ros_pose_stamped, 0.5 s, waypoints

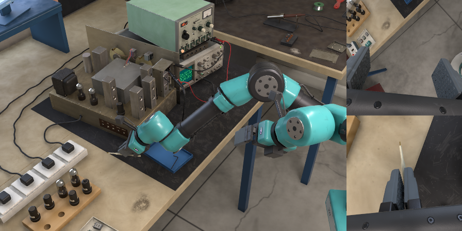R 895 -253 67, 69 -2 -73, -2 -100 1, 6. L 462 6 396, 51 -43 -75, -86 -21 -46, 94. Camera 560 804 1161, 11 -75 -65, -99 -12 -2
right_pose: {position: {x: 0.8949, y: -0.2525, z: 0.0672}, orientation: {x: 0.929, y: -0.010, z: 0.369, w: 0.008}}
right_gripper: {position: 0.0056}
left_pose: {position: {x: 0.4619, y: 0.0057, z: 0.3964}, orientation: {x: -0.692, y: 0.628, z: -0.356, w: 0.013}}
left_gripper: {position: 0.0940}

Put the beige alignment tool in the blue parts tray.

right_pose: {position: {x: 0.7975, y: -0.2979, z: 0.0644}, orientation: {x: 0.929, y: -0.032, z: 0.369, w: 0.016}}
right_gripper: {position: 0.0000}
left_pose: {position: {x: 0.4620, y: 0.0058, z: 0.3963}, orientation: {x: -0.693, y: 0.628, z: -0.355, w: 0.014}}
